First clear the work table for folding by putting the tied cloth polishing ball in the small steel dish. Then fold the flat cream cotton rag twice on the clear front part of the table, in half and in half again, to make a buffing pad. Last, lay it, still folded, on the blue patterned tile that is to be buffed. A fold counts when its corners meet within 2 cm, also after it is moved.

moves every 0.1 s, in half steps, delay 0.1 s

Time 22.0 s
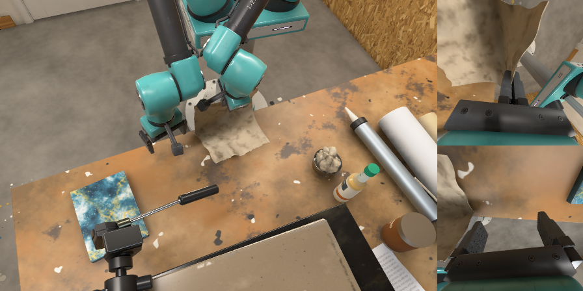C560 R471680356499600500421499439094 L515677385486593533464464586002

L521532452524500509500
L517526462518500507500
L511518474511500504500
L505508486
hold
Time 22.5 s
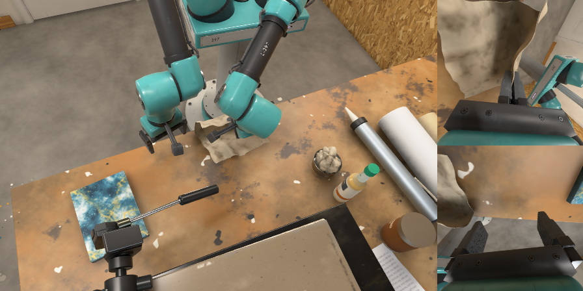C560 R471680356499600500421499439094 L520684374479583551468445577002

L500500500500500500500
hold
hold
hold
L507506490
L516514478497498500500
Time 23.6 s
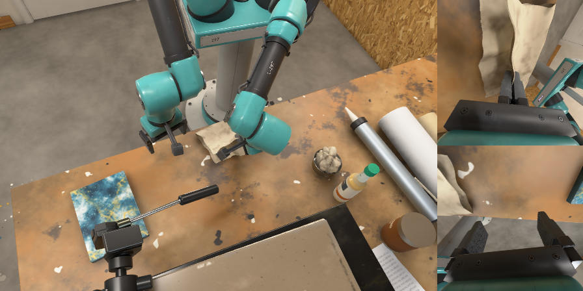C560 R471680356500600500421500439094 L526691364479586546465449579002

L510522477493500498500
L503512488496500498500
hold
hold
hold
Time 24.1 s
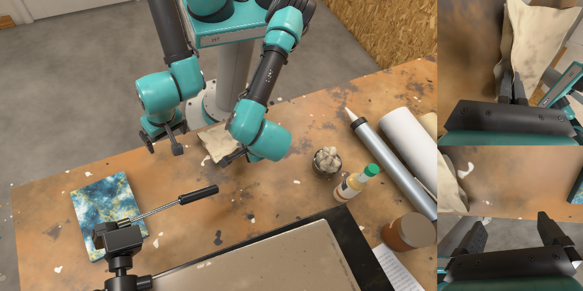C560 R471680356500600500421500439094 L528695360481588543464453580002

L500500500497500500528
L500498500496500498500
L502492499493500498500
L502490493489500496500
L506488488488500494500
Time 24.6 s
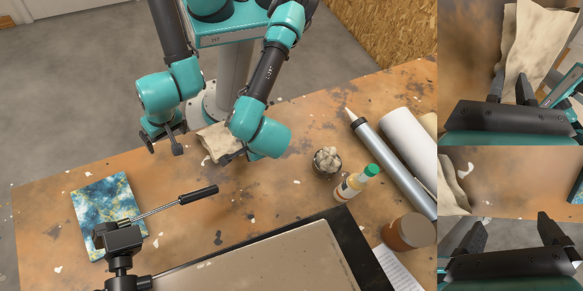C560 R471680356500600500421500439094 L528694360482590539463457582029

L506484485488500494500
L508472481482500493500
L507458480476500488500
L506446485472500486500
L505442496470500487500
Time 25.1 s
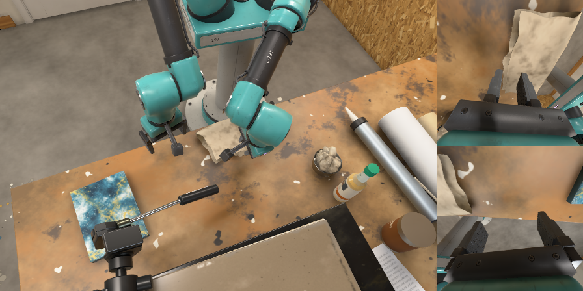C560 R471680356500600500421500439094 L530686355490597523460475588030

L520454517474500489500
L538472537478502491500
L545480546480502490500
R505500504 L547480555480502490500
R512502506 L550482563477502490500
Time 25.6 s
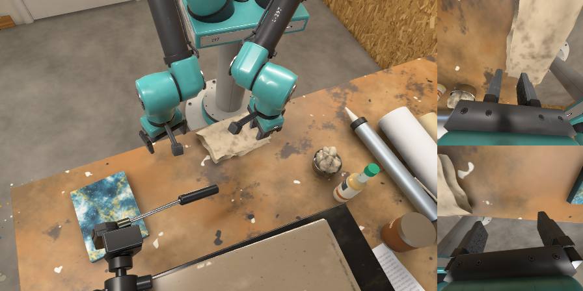C560 R472680356500600500421500439094 L539676364501600498460502592030

R517500510500502500500 L549480568473502488500
R525502514500504500500 L536488568474502489500
R533502517499506498500 L529494568474500489500
R534504519 L524498565476500488500
R540502523500504500500 L517500565477500490500
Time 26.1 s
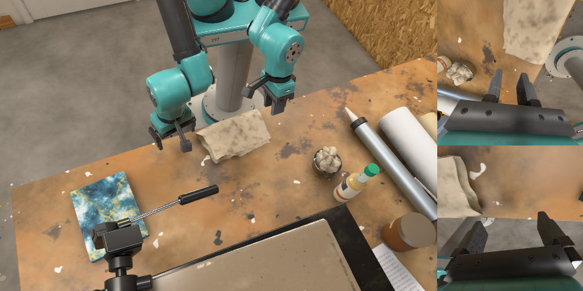C560 R479681360500600499419500442094 L549672382511596474463528588030

R544502525501506502500 L510504563477500490500
R544502525500508500500 L506506561477500490500
R545504523502506499500 L503506560476500491503
R550506527502506499500 L493510563473500490500
R556504531500508500500 L482516566470500487500
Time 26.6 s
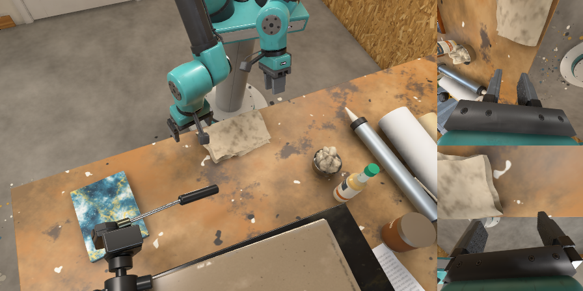C560 R490681366500600500416500446094 L550673398519587455466549580033

R561504534500508500500 L473518563468502487513
R572506539500510500500 L461522552466502488500
R580508543500512500500 L447528540469500489518
R581506544500512500500 L434532529470500487500
R578506544502510499500 L430534523472500489514
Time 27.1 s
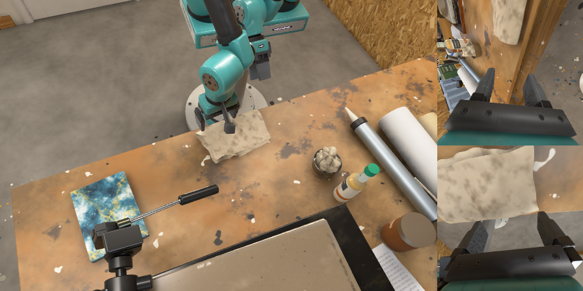C560 R509683376499600500411499454094 L540679412529568432474574563059

R571506541500508497500 L433530518474500489500
R561504534499508498500 L444524512478500491504
R542502523500506500500 L462518509485500494500
R524502512 L478510504493500498500
L490504503497500500500
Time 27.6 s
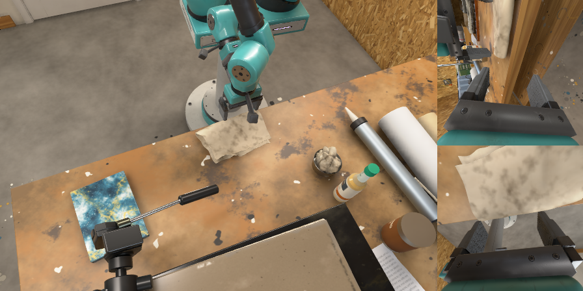C560 R525684385500600500408500461094 L525686416533551420480586547072

hold
hold
R502510503
R504520509500496500500
R507534512500494500500
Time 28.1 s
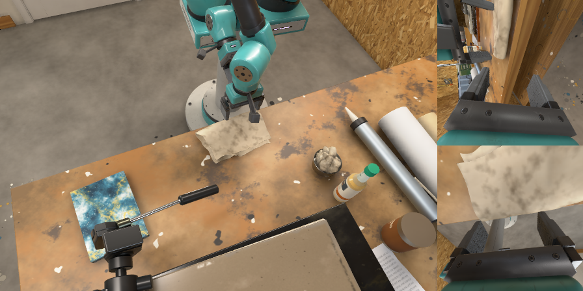C560 R526686386500600500408500460094 L525686416533550420480586546072

R506544511500492500500
R501548502
R496544491
R496536491
R499524496
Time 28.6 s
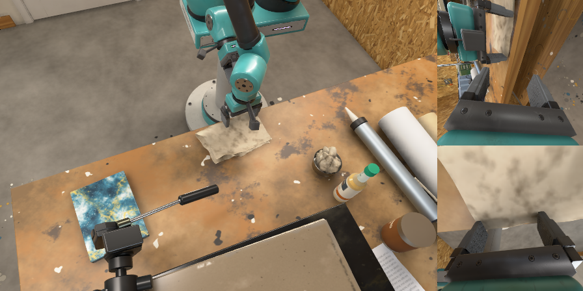C560 R526697386500600500410500457094 L525686416533550420480586547071

R504516495
R506508491 L499496498
R504496492
R498482491
R479468486
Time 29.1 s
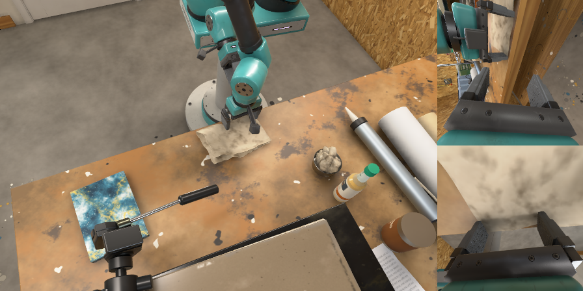C560 R526697385499600501410500456094 L525686416533550420480586546072

R460462480
R445476474
R440496470
R455518477
R480530490
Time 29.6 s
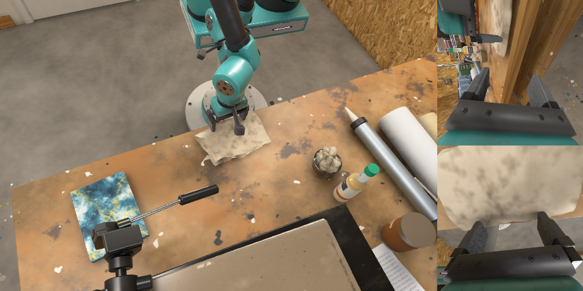C560 R514692379500600500410500457094 L525686416533550420480586546072

R493534498
R497528500
R500516500
hold
hold
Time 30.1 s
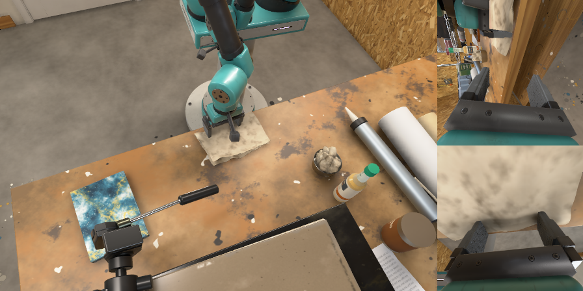C560 R512698378500600500410500457094 L525686416533550420480586546072

hold
hold
R502504496502488499500
R501504492500474500500
R503506488500460500500
R505506484502448499500
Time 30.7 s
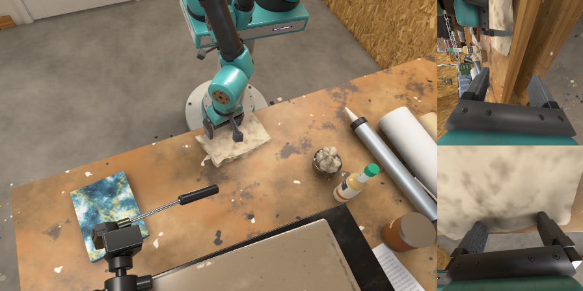C560 R513698377500600499419500442094 L525686416533550420480586546072

R506506481500442500500
R504506482500442500500
R504506482502440499500
R506506481500440500500
R504506482500442500500
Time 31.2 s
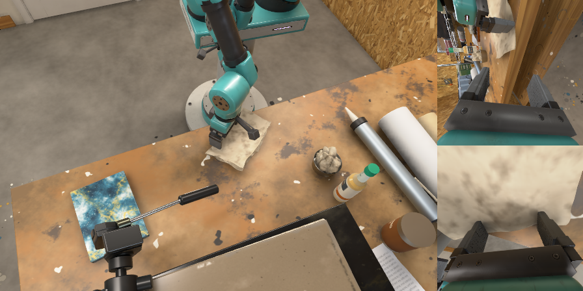C560 R514698372500600500455500411094 L525686416533550420480586546072

R506506481500440500500
R506506481500440500500
R506506481500440500500
R504506482500442500500
R504506482500444500500
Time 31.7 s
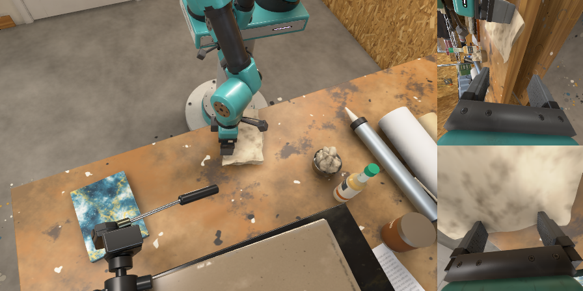C560 R515698367501600500508500400094 L525686416533550420480586546072

R504506485500454500500
R503504490498466501500
R502494496498480501500 L499500498499500498500
R500478497500494500497 L498502497
R500458493502502499500 L496504495497500500500
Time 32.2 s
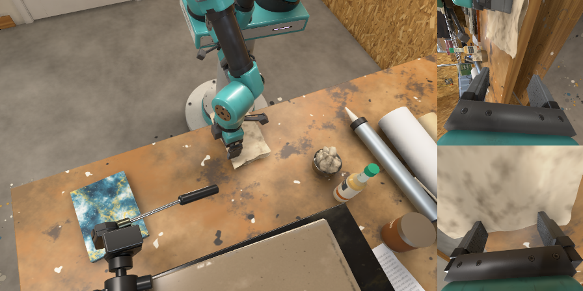C560 R515697364500600500539500408093 L525686416534550420481587546072

R499444488504508499490 L496506491496500498500
R498456484514528499489 L493508490495500496500
R497476480522546499484 L490508487493500498500
R496488475527556500500 L488510484490500497500
R496490471529558498482 L490512483490500497500
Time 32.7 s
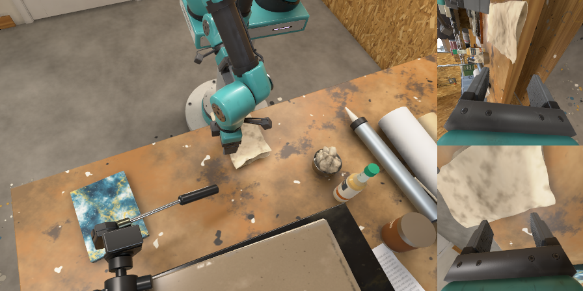C560 R515687360503599511514511402067 L523688413534545418483589542072

R497492470528558497500 L488512481490500497500
R500494473528556497483 L487510482492500496500
R502498479529556498500 L487510482491500494500
R506500481528556497483 L487512482489500496500
R510502483527556490500 L488512481490500497500
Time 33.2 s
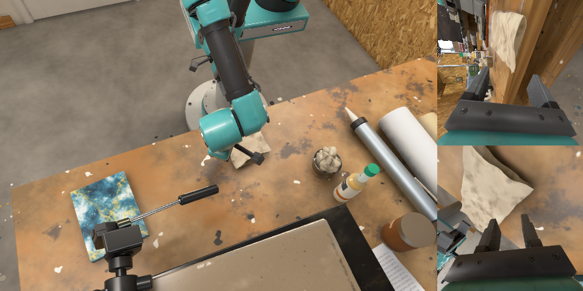C560 R515685353519592534459539418032 L519692408536535414487594532072

R512504489524556482483 L487512482490500497500
R517506492522556479500 L488510484492500496500
R518506494520554477488 L489510486492500496500
R518508497519550476500 L493508488493500498500
R516510498516546478494 L494506492496500498500
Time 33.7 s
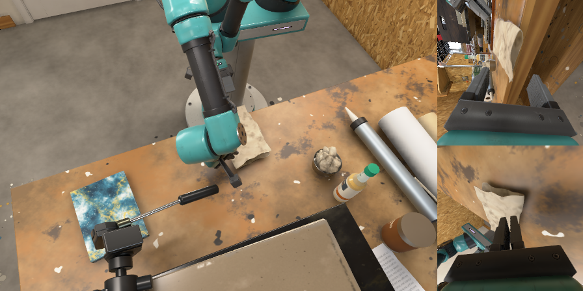C560 R519687350554578533436563456004 L516695403537527411489596525072

R512508499514534485500 L496504495497500500500
R507504500508520491500 L498502497
R503502500504510495500
hold
hold
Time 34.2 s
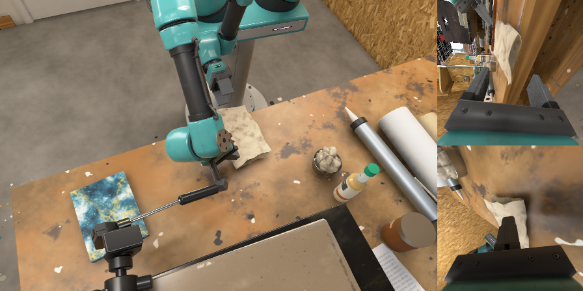C560 R521688350566570527435571473000 L516695403537526411489597524072

hold
L501504492
L505512484
L511520474
L512524466499500498495
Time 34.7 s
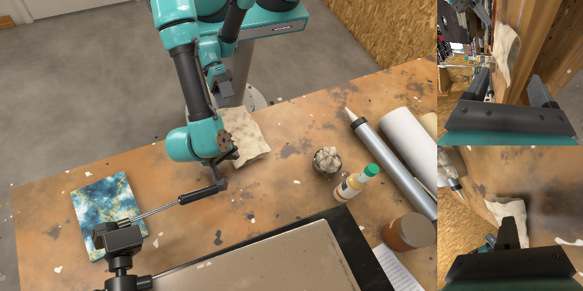C560 R521688350566570527435571473000 L516697400538526411489596524072

L514520459
L517516457500502500497
L515508466
L509504478500500500460
L504498489500500500460
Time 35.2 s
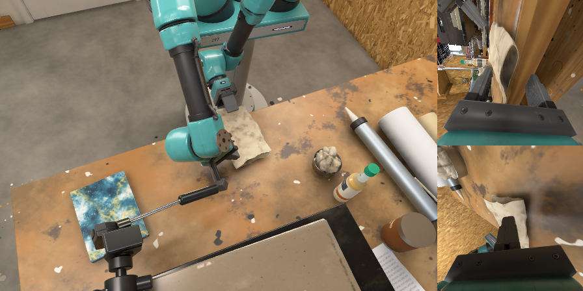C560 R521688350565570527435571473000 L520701390537526411490597524056

L500496497500500500460
L500492500500500500460
L500494500500500500462
L500494500
L500494500
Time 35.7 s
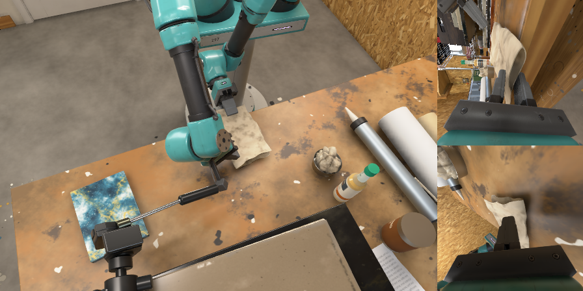C560 R521688350565570527435571473000 L521700390537526411490597524015

L500494500
L500494500
hold
R500502500 L498498501
R503508500 L494498512501500502500
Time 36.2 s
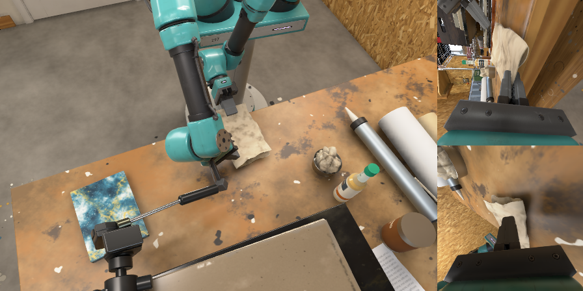C560 R521688350565570527435571473000 L521698390537526411490597524003

R504514502 L490496523503500500500
R507520502 L487494532504500502500
R507524502 L487488532508500504500
R505524504 L493472518518500507500
R502522503 L503456498531500511500
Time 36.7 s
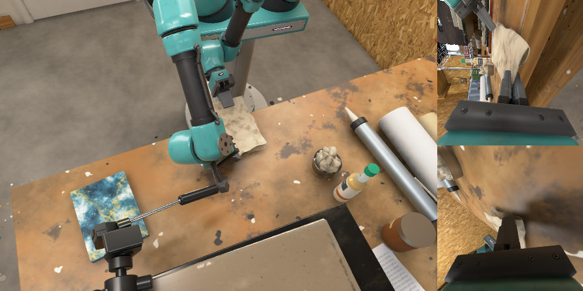C560 R523693351566570527435571473000 L518695396536534413487594531003

R501520502 L508454484540500517500
R502516499 L509460478546500518500
L512464473550500520500
R500504500 L513468470548498521500
L511474472546500521500
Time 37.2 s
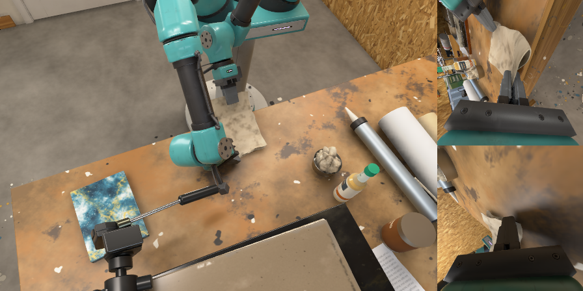C560 R523696351566570527435571473000 L521684390528572436472570566003

L509482478544500519500
L508488481540500517500
L507492482535500513500
L507492482531500511500
L508494484531500511500
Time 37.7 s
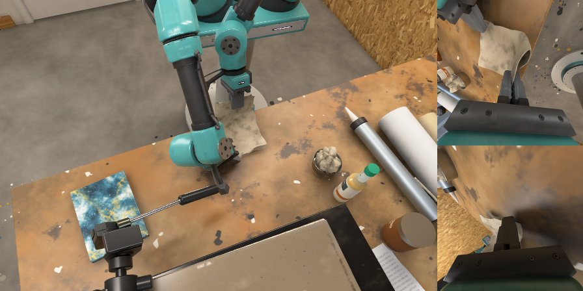C560 R523696351566570527435571473000 L523681385514593466464537586003

L508496484532500513500
L508496481532500513500
L510500477538500514500
L512502473546500518500
L513504470548500521500
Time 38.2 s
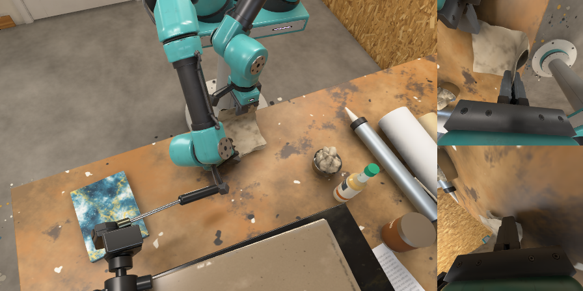C560 R523696351566570527435571473000 L525680379502600495461506592003

L513508465548500521500
L513512465547500519500
L515516464544500519500
L515518466538500517500
L511516474530500513500
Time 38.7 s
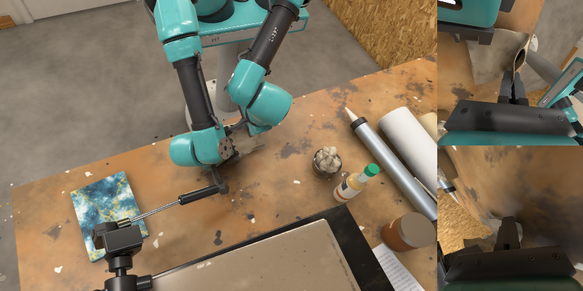C560 R523696351566570527435571473000 L529682370484592537464460584003

L508512484520500507500
L504506492
hold
hold
hold
R501492494 L501508494
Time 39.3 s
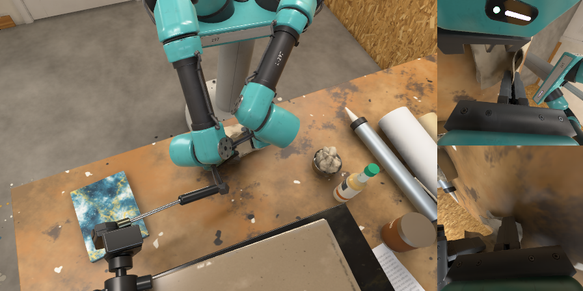C560 R523696351566570527435571473000 L530684367480586547467448579003

R499480488 L500516490500498500500
R478470481 L499522486
R457462483 L498524484500498500500
R451464505498508501500 L499524486500498500500
R456468531498520501500 L500520487500498500500
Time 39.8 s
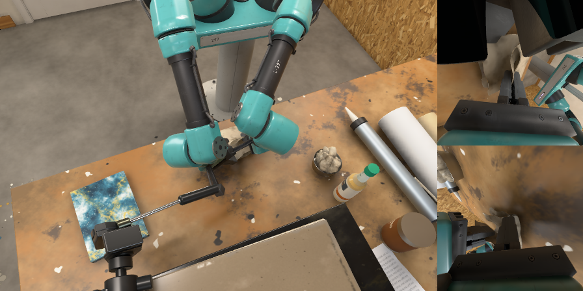C560 R518690348566570527435571473000 L530689364479586547466449579003

R467472560500528500500 L500510493500498500500
R483476580502534499500
R498482587500534500500 L500500500
R513490583501530502500
R541500571501520502500
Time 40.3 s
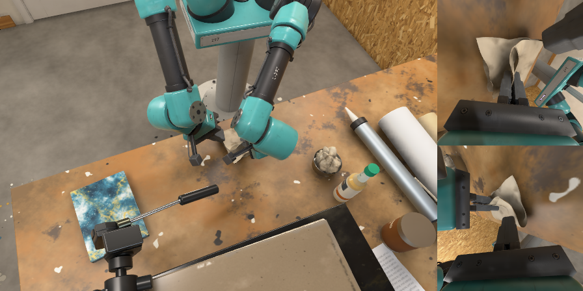C560 R512683367570571507430571492000 L530691362479586547465449578003

R564514555
R559526535
R540534520
R520542510 L500500500
R508546504
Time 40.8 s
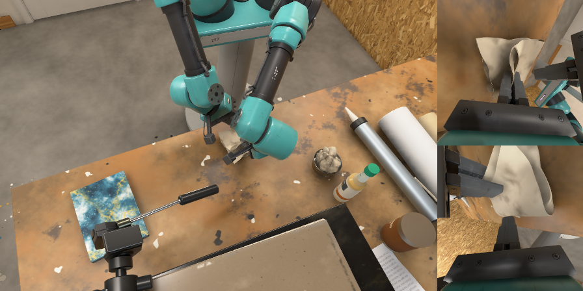C560 R524688377570571503429570497000 L530691362479586547465449578003

R503542500
R501530502
R501518502
R501508502
R501498502
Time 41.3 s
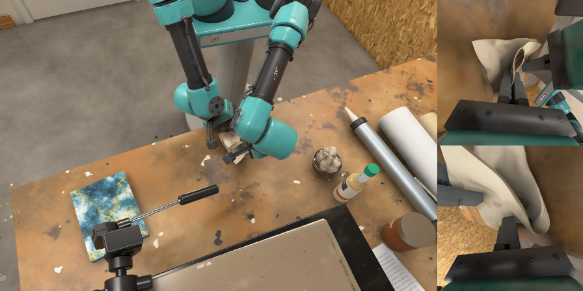C560 R525696378571571503429571496000 L530692363479586547465448578003

R502486503
R513468508
R527458512
R542472519
R547498522
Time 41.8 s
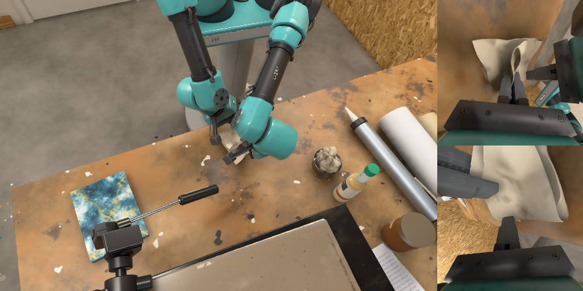C560 R528690379570571503429571497000 L530691362479586547465449578003

R533524517
R513536508
R501536502
R500528500
R500518500
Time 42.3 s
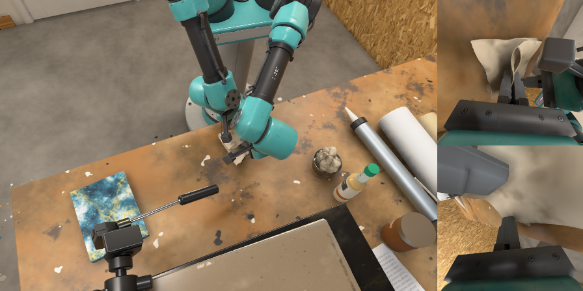C560 R535695383570571503429571497000 L530691362479586547465449578003

R500508500
R500498500
R497488500
R485470494
R468460484
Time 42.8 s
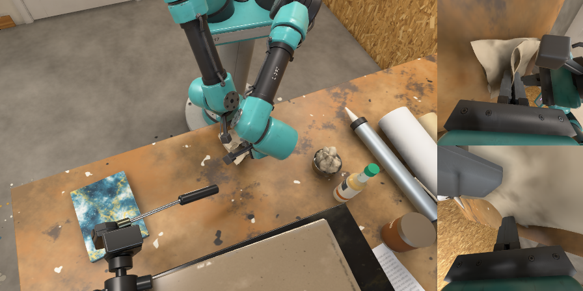C560 R535695383571571503429571497000 L530691362479586547465449578003

R443472471
R427490463
R425504464
R437510470
R463520481
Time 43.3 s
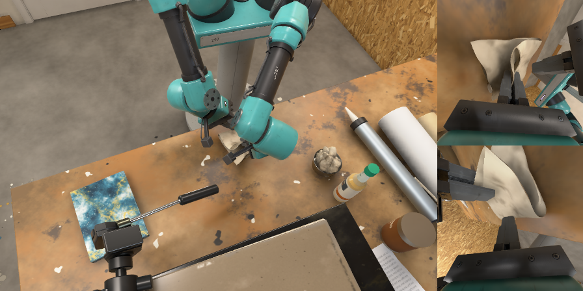C560 R519690375570571503429571497000 L530691362479586547465449578003

R483530490
R493534498
R497526500
R500514500
R500506500
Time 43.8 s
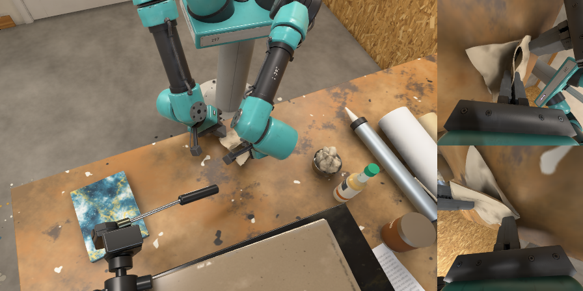C560 R514696372571571503429571496000 L530691362479586547465449578003

hold
hold
R494494499
R491484494500498500500
R484474479502492499500
R480470460502486496500
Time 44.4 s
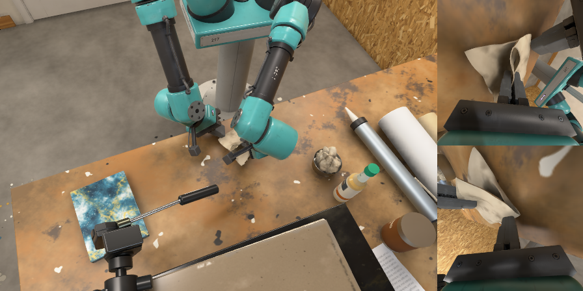C560 R512694371571571504430571495000 L530691362479586547465449578003

R478476441501476494500
R484488429501468494500
R501494424501468494500
R520498427500470497500
R545502433499472498500
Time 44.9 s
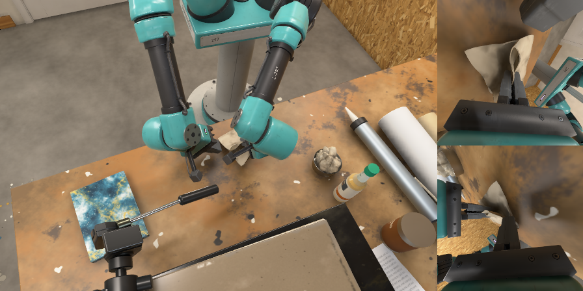C560 R509689354570567523436574480000 L530691362479586547465449578003

R563506445500476500500
R567506472500482500500
R565506493499488498500
R549504505499494498500
R532504509500498500500
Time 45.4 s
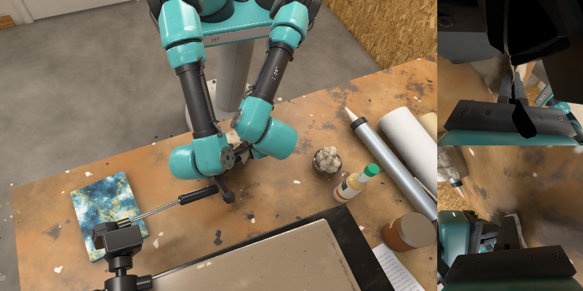C560 R525691345565567535441574468000 L530691362479586547465449578003

R515502506
hold
hold
R504506502
R506514505
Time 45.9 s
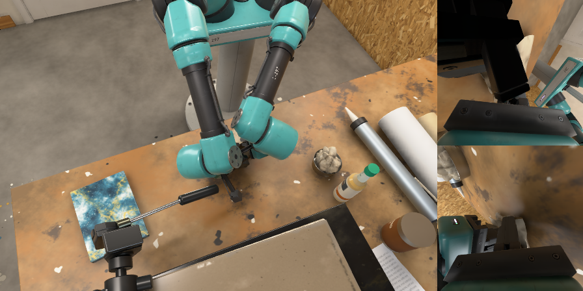C560 R528691346565567535441574468000 L530691362479586547465449578003

R510520507
R512524509
R510526507
R509524506 L498494497500500500500
R509516506 L502498496503492500500
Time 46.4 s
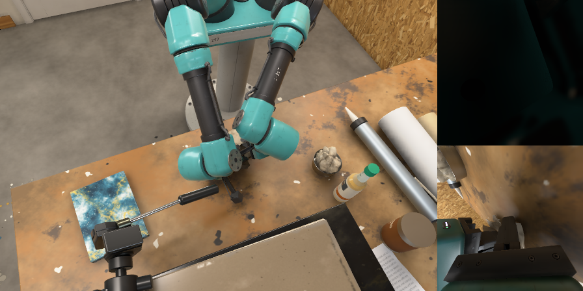C560 R529695347566566536442575469000 L530692362477585547464448577003

L508504494504484502500
L512512493505478504500
R501506502 L514520495507476502500
L509522498505484504500
L506518498504492502500
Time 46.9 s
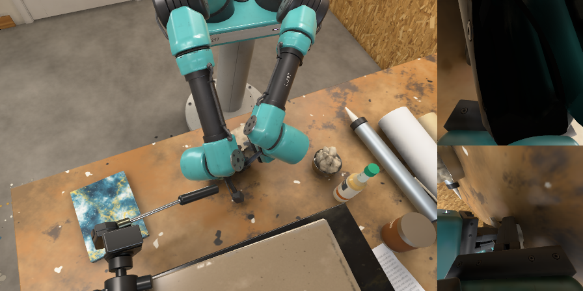C560 R530696347565567536441575468000 L533696361467582546453443567003

L502510499
hold
L500502500
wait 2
L503504500
L503506500
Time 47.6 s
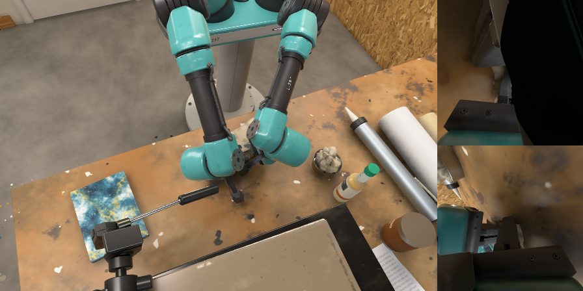C560 R530696347565567536441574468000 L533697361467582547452443566003

L503504500
R500504500
R496498495
R488490487
R473482480500502500500
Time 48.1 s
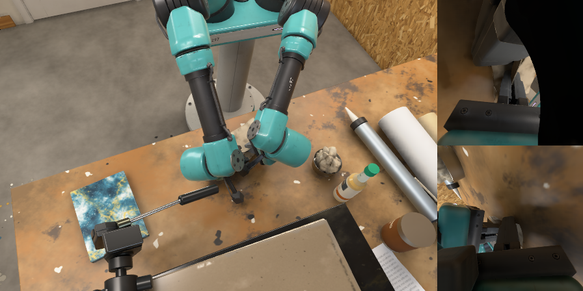C560 R529695346565567536441574468000 L534698361467582547452443566003

R454476479500506500500
R437474493498512501500
R427474513498516501500
R437476545500520503500
R455480574499520506500
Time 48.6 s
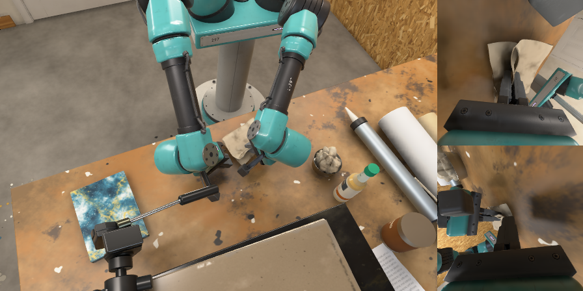C560 R513689348568568527437574475000 L534698361467582547452443566003

R476482591498520507500
R500490590499516506500
R536498578500508503500
R567506565
R567514549
